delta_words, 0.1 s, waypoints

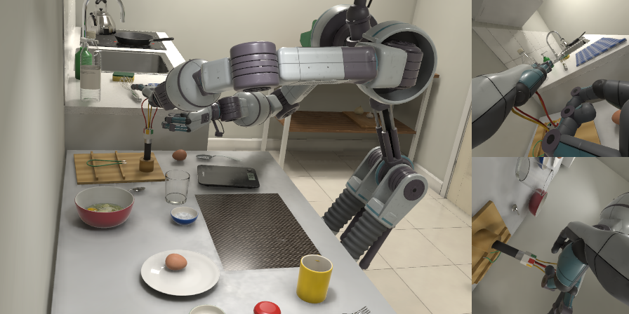R -190 604 1773, -99 8 8, -8 -2 -100, 21, tips 24 29 134, 25 87 135, 9 54 93. L -250 609 1817, -26 89 38, 46 46 -76, 35, tips 73 -128 92, 38 -177 119, 6 -190 125. Base. Camera 808, 4 37 93, 99 -11 0

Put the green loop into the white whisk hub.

R left 3 down 1 tipaway 0 open 1t500500500i500500500m500500499 L left 2 down 22 tipaway 1 close 1t500500500i500501500m500501500 B500500500
